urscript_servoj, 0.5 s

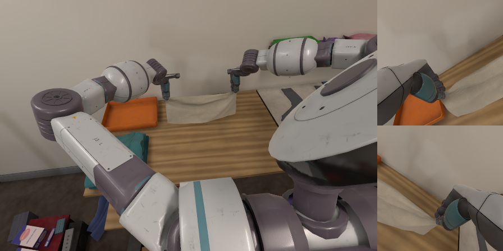R joints 131 30 -117 87 69 -52 67, 891 -88 1001, 0 -1 -100, 100 4 0, 0, tips 20 49 153, 31 63 155, 5 56 152. L joints 130 49 -115 89 72 -49 51, 882 306 1007, 0 0 -100, -100 -2 0, 0, tips 22 -48 155, 31 -65 156, 7 -58 153. Torso joints 454. Base. Camera -30 212 1660, 71 -1 -71, -8 -99 -6
servoj([2.2828, 0.5236, -2.0383, 1.5241, 1.1984, -0.9156, 1.1716]) # right
rq_move(255) # right
set_thumb([0.020, 0.049, 0.153]) # right
set_index([0.031, 0.063, 0.155]) # right
set_middle([0.005, 0.056, 0.152]) # right
servoj([2.2751, 0.8579, -2.0071, 1.5474, 1.2518, -0.8615, 0.8878]) # left
rq_move(255) # left
set_thumb([0.022, -0.048, 0.155]) # left
set_index([0.031, -0.065, 0.156]) # left
set_middle([0.007, -0.058, 0.153]) # left
set_torso([0.454])
set_base([0.000, 0.000, 0.0000])

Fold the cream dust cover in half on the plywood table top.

servoj([2.2780, 0.5244, -2.0419, 1.5320, 1.1763, -0.9145, 1.1880]) # right
set_thumb([0.026, 0.085, 0.135]) # right
set_index([0.028, 0.035, 0.142]) # right
set_middle([0.007, 0.049, 0.148]) # right
servoj([2.2670, 0.8629, -2.0086, 1.5590, 1.2214, -0.8510, 0.9105]) # left
set_thumb([0.027, -0.090, 0.134]) # left
set_index([0.028, -0.035, 0.142]) # left
set_middle([0.007, -0.051, 0.148]) # left
